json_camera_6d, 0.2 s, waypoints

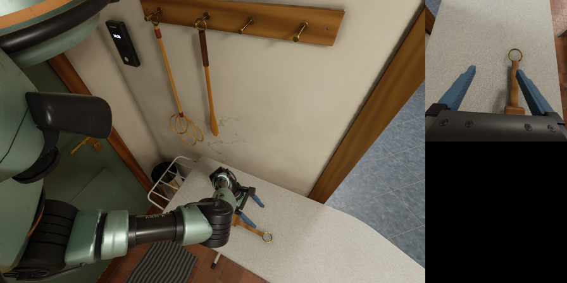R 179 296 833, 63 69 36, -48 71 -52, 80. Camera 1788, -9 -63 -77
{"arm": {"position": [0.179, 0.296, 0.833], "rotation": [0.614, -0.158, -0.773, -0.476, 0.708, -0.522], "gripper": 0.080}}

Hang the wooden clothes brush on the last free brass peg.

{"arm": {"position": [0.163, 0.308, 0.828], "rotation": [0.617, -0.148, -0.773, -0.480, 0.707, -0.519], "gripper": 0.080}}
